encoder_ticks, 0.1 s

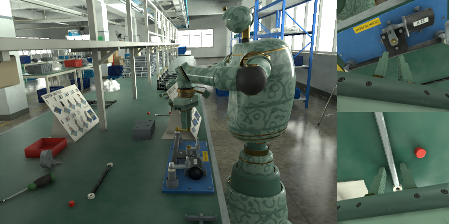R joints 57 64 -63 75 103 -89 35, 481 -493 15, 2 1 -100, -1 -100 -1, 32. L joints 89 79 -82 130 124 -110 -126, 361 336 181, 0 0 -100, 54 84 0, 20. Torso joints 318. Base. Camera 335 1363 500, 9 -96 -25, -100 -8 -4
2696,2775,1329,2904,3217,1039,2451,32,3063,2945,1112,3528,3455,799,614,20,318,0,0,2048

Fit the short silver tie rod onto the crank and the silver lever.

2697,2775,1329,2904,3218,1037,2451,0,3063,2945,1112,3528,3455,799,614,20,318,0,0,2048
